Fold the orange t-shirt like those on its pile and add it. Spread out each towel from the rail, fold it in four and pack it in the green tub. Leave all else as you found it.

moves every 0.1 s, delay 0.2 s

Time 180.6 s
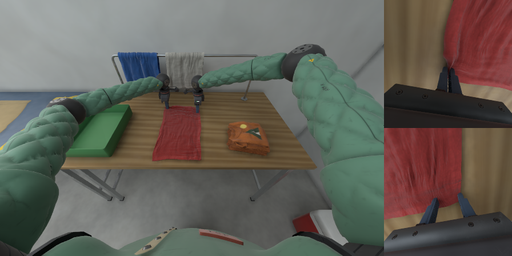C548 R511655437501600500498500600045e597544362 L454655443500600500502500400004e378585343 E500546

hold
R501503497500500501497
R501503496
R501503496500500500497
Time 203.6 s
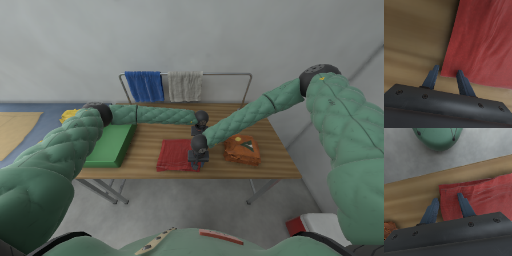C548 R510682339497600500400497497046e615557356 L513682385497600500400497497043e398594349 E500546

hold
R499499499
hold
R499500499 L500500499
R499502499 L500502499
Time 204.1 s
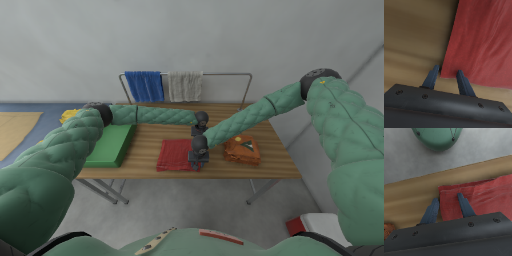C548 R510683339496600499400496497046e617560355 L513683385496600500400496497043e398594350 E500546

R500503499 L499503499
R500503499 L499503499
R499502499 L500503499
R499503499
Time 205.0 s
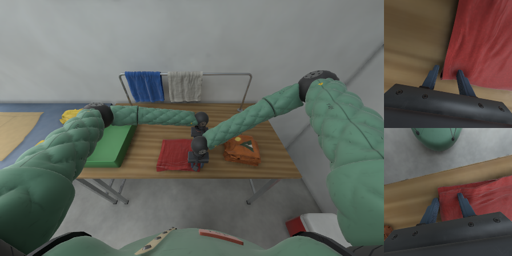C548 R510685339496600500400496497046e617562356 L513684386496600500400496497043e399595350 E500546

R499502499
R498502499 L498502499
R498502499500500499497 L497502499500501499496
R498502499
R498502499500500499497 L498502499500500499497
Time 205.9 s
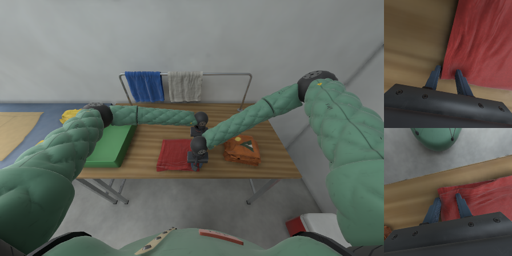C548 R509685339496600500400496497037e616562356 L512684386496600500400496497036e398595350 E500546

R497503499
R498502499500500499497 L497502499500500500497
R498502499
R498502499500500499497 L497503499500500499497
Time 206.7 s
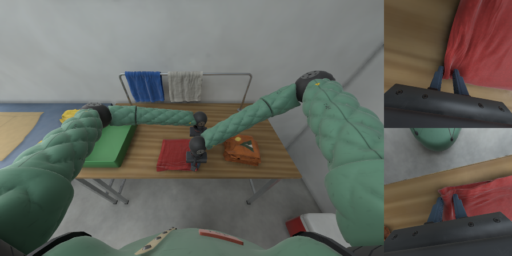C548 R508685339496600500400496497025e615563357 L511684386496600500400496497024e397595349 E500546

hold
R500503499500500499497 L499503499500501500497
hold
L500503499500500499497
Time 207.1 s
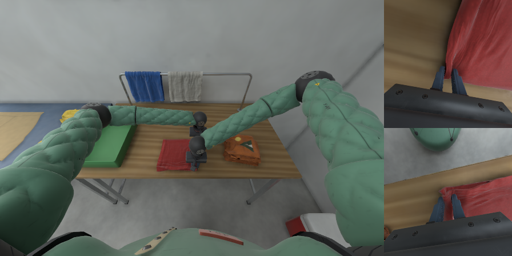C548 R507685339496600500400496497019e614563357 L511684386496600500400496497018e397595349 E500546

hold
hold
R501502499500500499493 L500503499500500500494
R500502499
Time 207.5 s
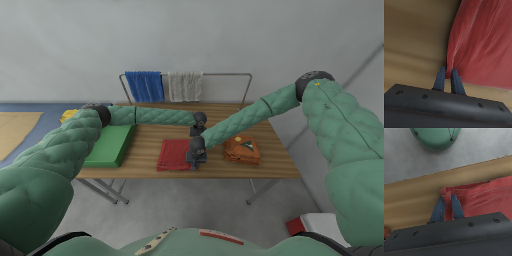C548 R507685339496600500400496497018e614563357 L510684386496600500400496498014e397595349 E500546

R499503499500500500495 L499502499
R498502499 L498502499
R498502499 L498502499501500499496
hold
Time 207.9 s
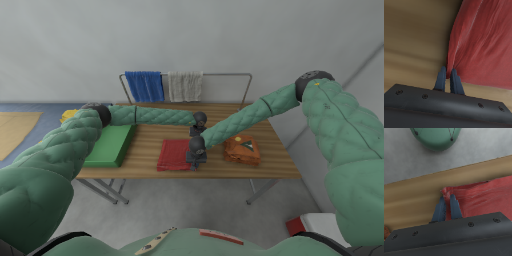C548 R507685339496600500400496497012e614563357 L510684386496600499400496498011e397595349 E500546

R499501498500500499496 L498502499500500500500
hold
hold
R499502498
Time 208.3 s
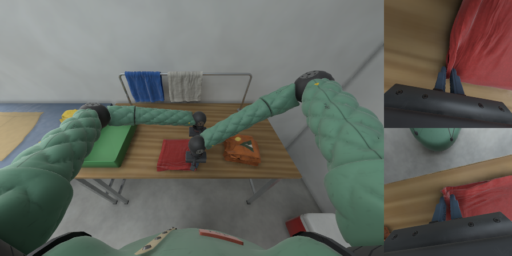C548 R507684339496600500400496497011e614563357 L510684386496600500400496498011e396595349 E500546

hold
hold
R496497498500500499500 L496496499500500499500
R494492498500500498500 L493491499500500498500
R491486498500500498496 L490485500501500498500
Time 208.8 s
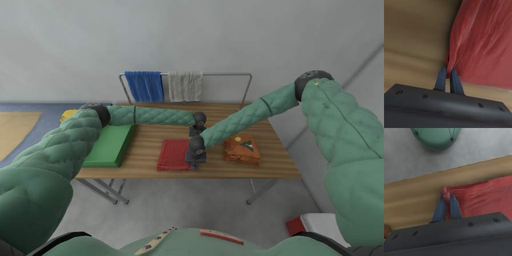C548 R507684339497600500400497497011e613563357 L510684386497600500400497498010e396595349 E500546

R489481499500500498504 L488479499501500498497
R488479499 L487476499500500499497
R487479498500500499504 L486478499500500499497
R486480498500500499500 L485479499500500499497
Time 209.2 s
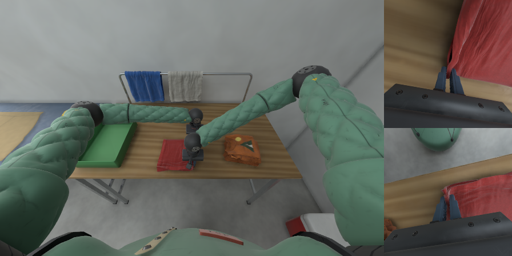C548 R503678339499600500400499497009e610559358 L506677385500600500400500498010e391591347 E500546

R485482498500500498500 L485480499500500498497
R484482499500500497500 L483481500500500497497
R483483499500500497500e477490506 L482483500500500497497
R482485499500500496500e474489507 L481485500500500496497
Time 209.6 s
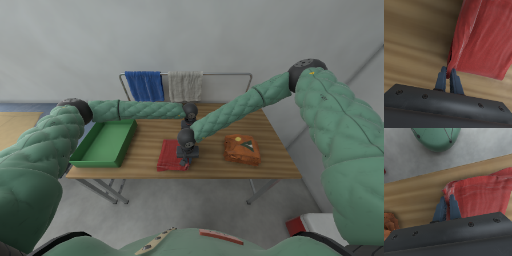C548 R497670338502600500400502497010e604554360 L499668385502600500400502498010e383587345 E500546

R481488498500500494500 L479487500500500495497
R479492498500500493500 L478491500500500493497
R479497498500500492500 L477497499500500492497
R478500499500500492500 L477501499500500492497
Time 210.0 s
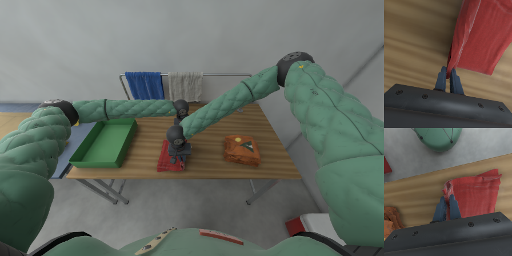C548 R489665338509600500400509498010e593550363 L490664386509600500400509498010e372584339 E500546

R479504499500500491500 L478505499500500492497
R481508498500500491500 L479509500500500491497
R482511498500500491500 L481512499501500491497
R484513498500500491500 L482514499501500491497
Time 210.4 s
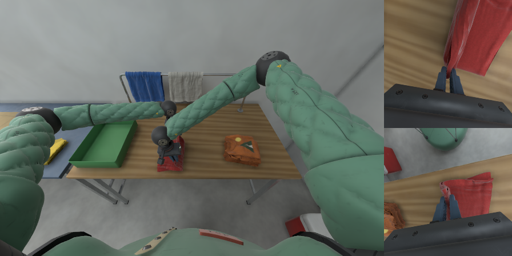C548 R479666338522598500402522497009e575550365 L480665385522598500402522498010e360586329 E500546

R485514498501500491500 L483516499500500491497
R485515499501500491500 L484516499500500491497
R486515499500500492500 L485516500501500492497
R488515498500500492500 L486516499500500492497
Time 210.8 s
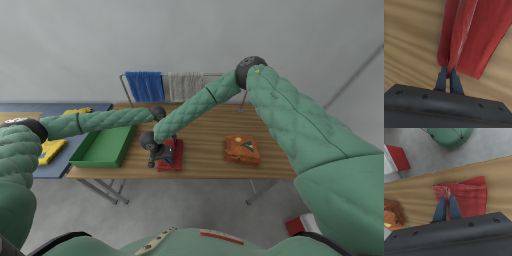C548 R472672338535594501406535498009e558554365 L473672385535594500406535498009e351591319 E500546

R490513499500500494500 L490513499500500494497
R493509499500500496500 L493510499501500496497
R496506499500500497500 L496507499501500497500
L498503499500500498497
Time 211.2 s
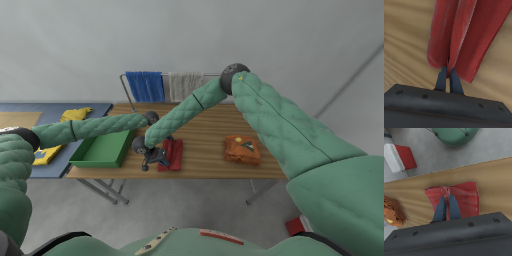C548 R467679338545589501411545498009e546560364 L467679385545589501411545498009e346595311 E500546

hold
R501499499
hold
R501499498500500500521 L501499499500499501521
hold
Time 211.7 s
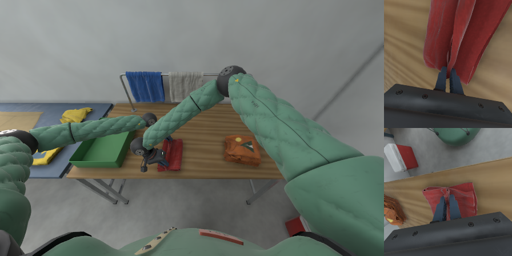C548 R466680338546589501411546498009e542561363 L466680385547588501412547498009e345596309 E500546

hold
hold
hold
hold
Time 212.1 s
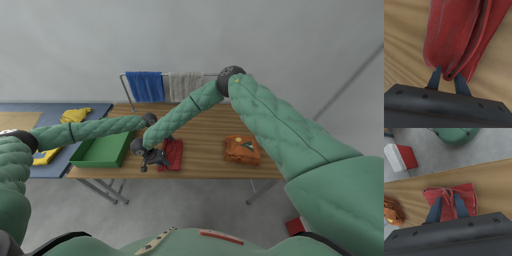C548 R466680338547589501411547498030e542562363 L466680385547588501412547497030e345596309 E500546

R500499500
R498499500500500504500 L499499499500500504500
R495499499500500508500 L495500499500500508500
R493500499500500512500e514504502 L492500499500501512500
R490501499500500515500 L490500499500501515500e510491517
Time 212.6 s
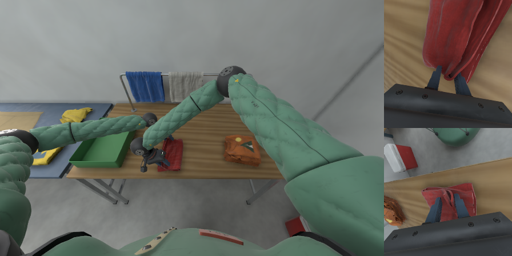C548 R466681338546589501411546498030e543562364 L466680385546589501411546497030e345596310 E500546

R488501499500500516500 L488500499500500516500
R487501499500500516500 L487500499500499516500
R487502498500500515500 L487502498500500515500
R486501499500500514500 L486501499500500514500
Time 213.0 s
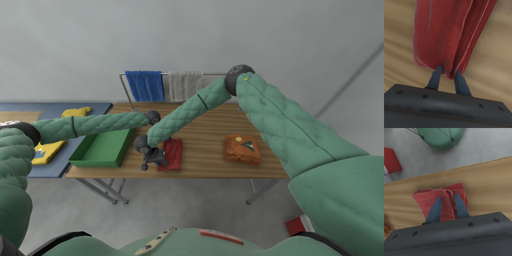C548 R461680338525597500403525498030e552561365 L461680385525597501403525498030e348590315 E500546

R485501499500500510500 L484502499500500510500
R483501499500500507500 L483501499500500507500
R483500499501500505500 L483500499500500506500
R484498498501500504500 L484498499500500505500
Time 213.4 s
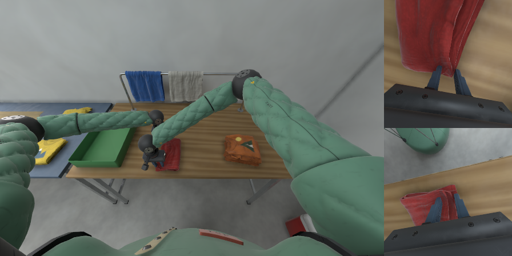C548 R454681338506600500400506498030e557566365 L454681385507600500400507498030e349588319 E500546

R487493499500500503500 L487493499
R490486499 L490486499
R493481499500502501500 L494481499500498501500
R497479498500505501500 L497478500500494501500
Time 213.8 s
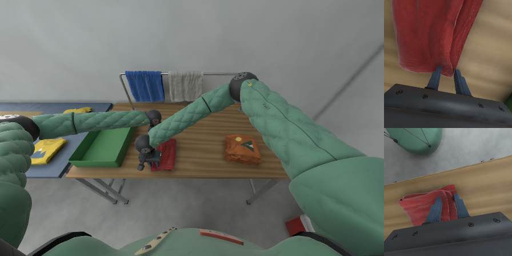C548 R447681337500600500400500498030e556568365 L447681385500600500400500498030e348585317 E500546

R501480497500510500500 L500479502500490500500
R504481496500515500500 L503482504500486500500
R506484493500517500500 L505484507500483500500
R509486492500516500500e506497500 L508485510500483500500
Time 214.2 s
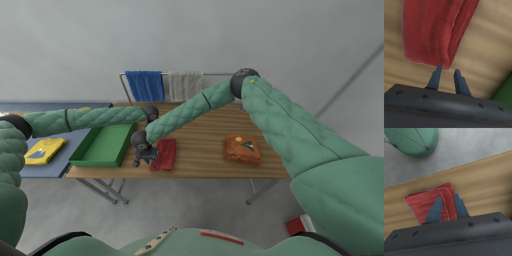C548 R445672337500600500400500506030e556564365 L445672385500600500401500489030e346582316 E500546

R511488492500515500500e507497500 L509487511500485500500
R511490493500513500500 L510490510500487500500
R510493493500510500500 L509494507500491500500
R508494495500506500500 L507494506500494500500
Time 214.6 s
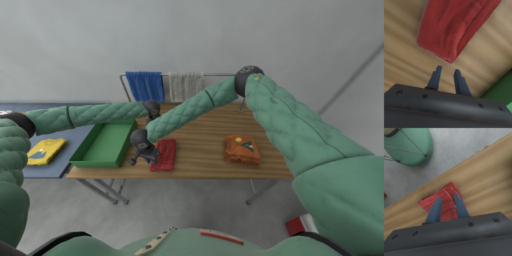C548 R449668335500600500405500530030e560562365 L448668390500600500406500465030e348582318 E500546

R505497496500503500500
hold
hold
hold
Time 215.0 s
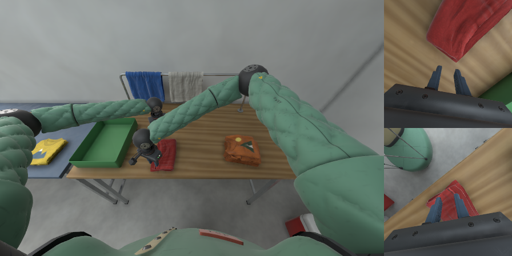C548 R451666332499600500408500540030e562561365 L450666392500600500410500456030e350582321 E500546

hold
L502498499
R502498500 L503498499
hold
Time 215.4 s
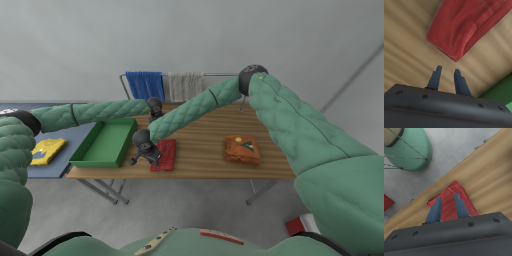C548 R451666332500600500408500540030e563561366 L450666392500600500410500456030e350582321 E500546

R502499499
hold
hold
R502499499500504500514 L502500498500495501514
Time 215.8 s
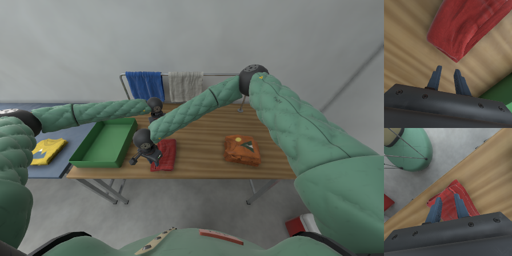C548 R452666333500600500408500540030e563561365 L450666392500600500410500456030e350582321 E500546

R503501499501509501500 L504501497500491501500
R505503500502513501500 L506502496499487501500
R506504500502515501500 L507503495498484501500
R506504500501517501500 L507504494498483501500
